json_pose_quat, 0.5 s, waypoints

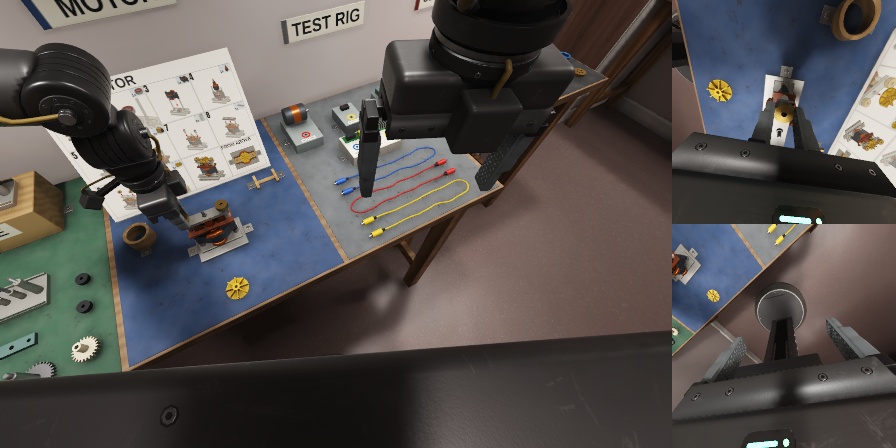R 298 -108 404, 0 0 -100, 0 -100 0, 110. L 459 291 128, 0 0 -100, 94 35 0, 25. Base. Camera 118 -5 621, 52 -4 -85, -7 -100 0
{"right": {"position": [0.298, -0.108, 0.404], "rotation": [0.000, -1.000, 0.001, 0.000], "gripper": 0.110}, "left": {"position": [0.459, 0.291, 0.128], "rotation": [0.001, 0.569, 0.822, -0.001], "gripper": 0.025}, "base": [0.000, 0.000, 0.000]}

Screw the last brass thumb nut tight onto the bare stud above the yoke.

{"left": {"rotation": [0.002, 0.921, 0.388, 0.000], "gripper": 0.019}}
